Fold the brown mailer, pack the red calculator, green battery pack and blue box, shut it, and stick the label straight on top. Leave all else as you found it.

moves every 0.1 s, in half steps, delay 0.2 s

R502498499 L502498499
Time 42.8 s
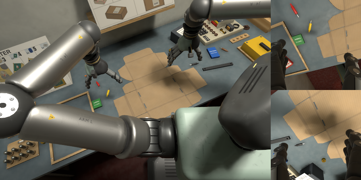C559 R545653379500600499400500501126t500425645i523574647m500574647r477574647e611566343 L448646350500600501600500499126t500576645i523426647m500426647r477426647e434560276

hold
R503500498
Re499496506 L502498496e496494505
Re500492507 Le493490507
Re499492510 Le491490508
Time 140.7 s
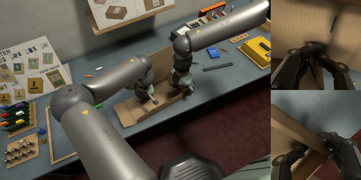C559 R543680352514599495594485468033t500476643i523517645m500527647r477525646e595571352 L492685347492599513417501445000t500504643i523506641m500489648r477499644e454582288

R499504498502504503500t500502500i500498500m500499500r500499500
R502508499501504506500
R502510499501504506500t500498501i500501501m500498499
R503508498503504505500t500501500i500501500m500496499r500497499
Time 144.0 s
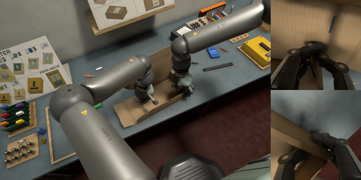C559 R544682351517598493592481465013t500491640i523500642m500522646r477519646e594573352 L491685347492599512416500445000t500504643i523506641m500489648r477498644e454582289

R499504498500500500500m500499500r500499500 L502512499
R499502498502502503500t500499500i500501500m500499499r500499499 L502512496
R500500500504502507500t500497500i500503500m500501499r500501499
R498498501504502510500t500491502i500510502m500504500r500505500
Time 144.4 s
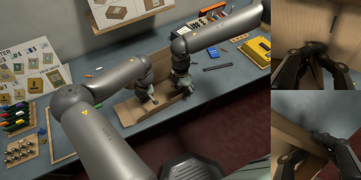C559 R543682351517598493592481465017t500490640i523501642m500524647r477521647e593573351 L492685347492599513416501445000t500504643i523506641m500489648r477499644e454582289

R498498501504502510500t500482504i500519504m500509500r500510500
R500498500504502510500t500479505i500520504m500509500r500510500
R500496500503502508500t500479504i500517503m500508500r500508500
R501496502503502508500t500483502i500511501m500502500r500505499
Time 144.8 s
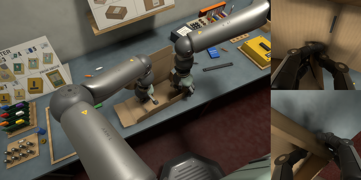C559 R543682351512599495592487464027t500483642i523509643m500528647r477526647e597572353 L492685347492599513416501445000t500504643i523506641m500489648r477499644e454582288

R501496502503502508500t500488501i500506501m500498500r500501500
R500498500t500497500r500501500
R500500500501500502500m500495500
Rt500500499i500501500m500495500
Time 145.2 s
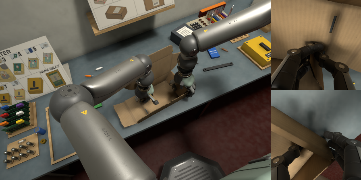C559 R543682352505600497593494462054t500462645i523526646m500533647r477534646e602572354 L492685347492599513416501445000t500504643i523506641m500489648r477499644e454582288

Rt500503499i500499500m500499500r500498500
Rt500513498i500494499m500495499r500493499
Rt500524494i500488497m500490497r500488498
R503500501t500528492i500486496m500485496r500485497
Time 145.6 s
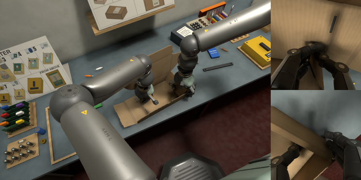C559 R542682352505600498593494463052t500462645i523527646m500531647r477534647e602572354 L492685347492599513416501445000t500504643i523506641m500489648r477499644e454582288

R503500501t500520494i500490497m500486497r500486497
Rt500511498i500491499m500486498r500486498
Rt500500502i500496501m500489499r500491499
Rt500495504i500499502m500492500r500494500
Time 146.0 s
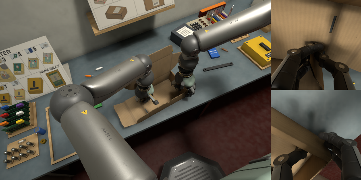C559 R543682352505600498593494463023t500485640i523513643m500525645r477525645e603572354 L492685347492599513417501445000t500504643i523506641m500489648r477499644e454582288

Rt500493504i500502502m500494500r500496500
R496500500t500498501i500501501m500497500r500498500
R500502500t500503498i500499499m500500499r500500499
Rt500504497i500499498m500500499r500500499
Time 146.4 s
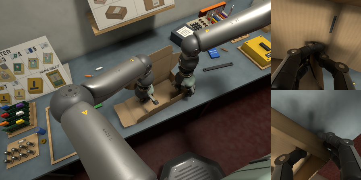C559 R544682352506600498593494463025t500481643i523512645m500524647r477524646e603572354 L492685347492599513417501445000t500504643i523506641m500489648r477499644e454582288

R497500502t500503498i500500499m500501500r500501500
R494500501501500502500t500501499i500502500m500501500r500501500
R494498501t500500499i500503500m500501500r500501500
R495498503502500503500t500495500i500506501m500503500r500504500
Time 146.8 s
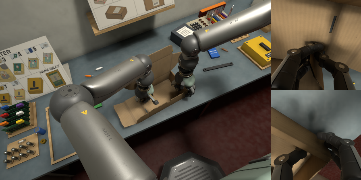C559 R543682352505600498593494463026t500483642i523511644m500527646r477526646e603572354 L492685347492599513417501445000t500504643i523506641m500489648r477499644e454582288

R493498504t500486502i500515502m500508500r500508500
R495498503502500503500t500480503i500518502m500510499r500511500
Rt500479503i500516502m500509499r500510500
Rt500482502i500510501r500508500
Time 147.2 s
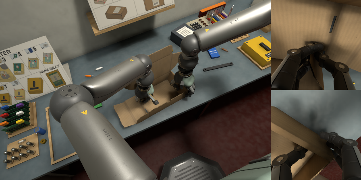C559 R542682352504600499593496463039t500476642i523520645m500533647r477533646e603572354 L492685347492599513417501445000t500504643i523506641m500489648r477499644e454582288

Rt500487501m500500501
Rt500495501i500503500r500501500
Rt500503500m500495500r500496500
Rm500495500r500495500
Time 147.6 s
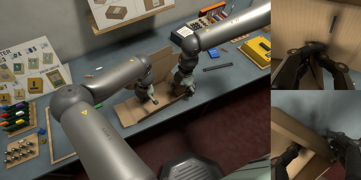C559 R542682353503600499593497463064t500457645i523532646m500539646r477541646e603572354 L492685347492599513417501445000t500504643i523506641m500489648r477499644e454582288

Rt500500499r500495500
Rt500501500m500499500r500499500
Rt500510499i500495500m500496500r500495500
R502500499503500501500t500521497i500490499m500491499r500490499
R501498497507498500500t500530493i500485497m500486497r500485498
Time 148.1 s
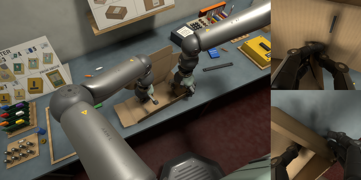C559 R542682353503600499593497463058t500458645i523534646m500535646r477539646e603572354 L492685347492599513416501445000t500504643i523506641m500489648r477499644e454582288

R501496497510496501500t500523494m500487497r500485497
R498496497511496503500t500518495i500487497m500482496r500480496
R496496498512496504500t500506499i500492499m500487498r500487498
R496494498512496504500t500498502i500496501m500489499r500491500
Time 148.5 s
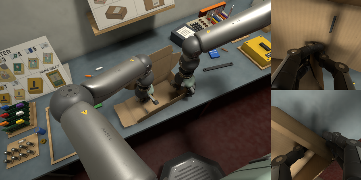C559 R543682352503600504594499465031t500480641i523521644m500529646r477531646e603571354 L492685347492599513417501445000t500504643i523506641m500489648r477499644e454582288

R493494497511498503500t500493503i500501502m500492499r500496500
R493496497511498503500t500492503i500503502m500490498r500497500
R495498496509496506500m500491498
R500500496506498510500t500497502m500489498 L502512496
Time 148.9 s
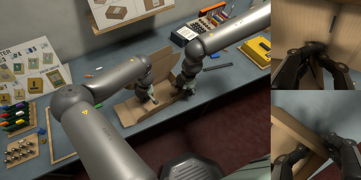C559 R543681352501599512595503468026t500482641i523515644m500526647r477525646e604570354 L492685347492599513417501445000t500504643i523506641m500489648r477499644e454582288

R502502496505498511500t500500501i500499500m500488497r500496499
R504502495503498512500t500503500m500488497r500495500
R504504495503498512500t500513495i500494498m500485495r500492498
R504504495503496512500t500520492i500491497m500483495r500490498
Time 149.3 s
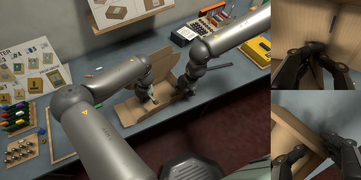C559 R543681352495598517595510471030t500476644i523517645m500524647r477524645e607570355 L492685347492599513417501445000t500504643i523506641m500489648r477499644e454582288

R504504495504496510500t500519492m500484495r500491497
R503504493504498510500t500516494i500491498m500482495r500488497
R503506493503498508500i500493499m500482494r500487497
R506506494503498508500i500494499m500482494
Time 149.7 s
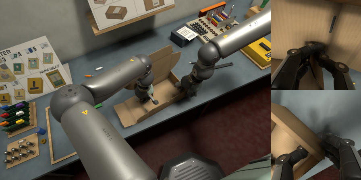C559 R545681351487597519595518474014t500486641i523509643m500518645r477518644e614571356 L492685347492599513417501445000t500504643i523506641m500489648r477499644e454582288

R504506495t500514495
Rt500515494
Rm500485495
Rt500516493r500491497
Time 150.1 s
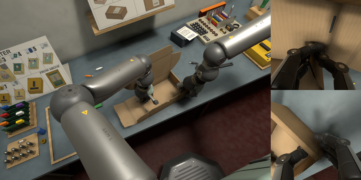C559 R546682351482596521594523476012t500485642i523503642m500515645r477515644e618572356 L492685347492599513417501445000t500504643i523506641m500489648r477499644e454582288

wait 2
L501510494t500486493m500514495r500505498
L501506494t500497498m500504499r500501499
L502504496t500501500m500499500r500499500
L501502497i500499500
L497500495t500501500i500498500m500499500r500499500
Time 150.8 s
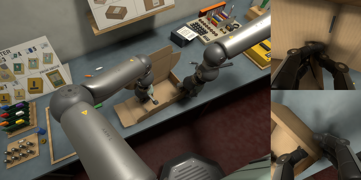C559 R546682351482596521594523476012t500485642i523502641m500515645r477515644e618571356 L491685347492599513417501445000t500504643i523506641m500488648r477499644e454582288

L490498492m500499500r500499500
L485498491t500503500i500495501m500497500r500497500
L485496491t500509500i500486503m500495499r500491500
L485496491t500515500i500482504m500493498r500486500
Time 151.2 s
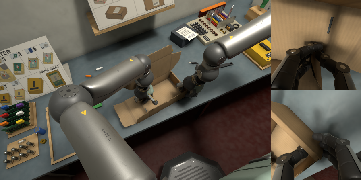C559 R546682351482596521594523476012t500485642i523502641m500515645r477515644e618571356 L491685346492599512416500445002t500507643i523505641m500487648r477496645e453582288

L487492491t500516501i500473505m500492499r500482500
Rt500515494m500484494 L493468493i500476504m500492499r500483500e492474495
Rt500516494i500497500m500482494r500491498 L499440494t500507501i500485502m500496500r500492501e493464497
Ri500496499m500483494r500495499 L503424493i500496501r500500501e491460494
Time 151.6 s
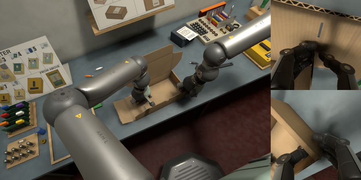C559 R546682350482596521594523476009t500487642i523502641m500514645r477512644e618572356 L487684344492599512416500445019t500518644i523489644m500480647r477482645e451581285

R501504497501500502500i500495499m500482494 L508426495501500497500m500501500r500504501e492460491
Rt500517493i500495498m500481493r500494498 L531444511507498484500e487480487
Rt500517492i500494498 L557466528513498471500
Rt500518492 L578484541518496458500
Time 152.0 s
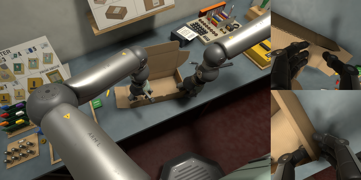C559 R546682350482596521594523475007t500488642i523501642m500512645r477509644e618572356 L487671343493599512416501445030t500524645i523475646m500476647r477474646e448572283

Ri500494497m500481492r500494498 L589494548521496451500
L593496550525496449500
L591498551523496450500e493560481
Ri500493496 L584504547519496460500e506550499
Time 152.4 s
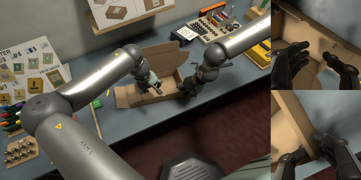C559 R546682350482596521594523476006t500488643i523501642m500512645r477509644e618572356 L504665352521595525422531445029t500524645i523477647m500477647r477477647e445577279

R502506499 L574510543514498473500
L566516537508500486500
Rt500517492r500495499 L555516532
L532512518
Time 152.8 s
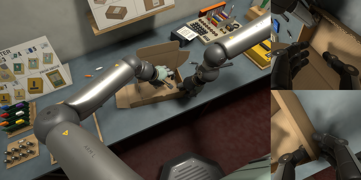C559 R546682350482596521594523476006t500488643i523500642m500512645r477508644e618572356 L521665362544582537436558450029t500524645i523477647m500477647r477477647e446587278

hold
L501500497
Ri500493496m500482493r500497499
Rt500516493
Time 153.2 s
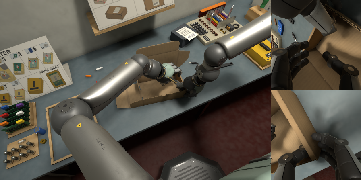C559 R546682350481596521594524476006t500488643i523500642m500512645r477508644e618572356 L530667368548579538438561451029t500524645i523477647m500477647r477477647e451591283

hold
L504500502500506500500
Rt500515493m500483493r500498500 L513502509500520500500
L517504515500530500500
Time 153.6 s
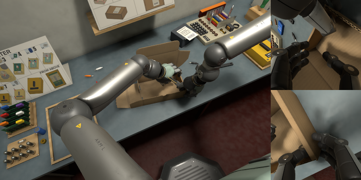C559 R546682350482596521594523476006t500487643i523500642m500512645r477508644e618572356 L530667367548579539438561451029t500524645i523477647m500477647r477477647e451591283

Rr500499500 L518506517500532500500
Rt500515494i500492496 L516506514500530500500
L513506509500522500500
L508510505500514500500
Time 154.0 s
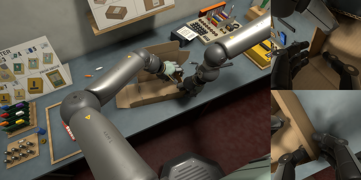C559 R546682350481596521594523476006t500487643i523500642m500512645r477508644e618572356 L534669370554579529430561464029t500524645i523477647m500477647r477477647e456590288

L504514502
Rt500514494m500484494r500500501 L502516499
Rt500513494 L502516496
Rm500485494r500501501 L501516497
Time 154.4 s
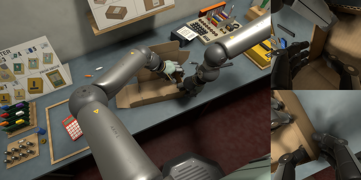C559 R546682350481596521594524476006t500487644i523500642m500511645r477508644e618572356 L536672372557579522426561472029t500524645i523477647m500477647r477477647e461590292

Rt500512495 L499522498
L502524499
Lr500503500
Rt500511495r500502500 Li500502500
